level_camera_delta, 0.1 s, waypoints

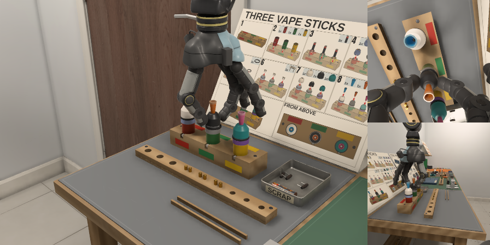R 50 344 796, 1 100 1, 90 -1 43, 26, tips 0 -26 175, 30 98 175, 0 24 177, -30 99 175. Camera 448, -1 42 91, 100 3 0

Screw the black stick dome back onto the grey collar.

R499500500500557500486t500507498i500496501m500489497r500496502
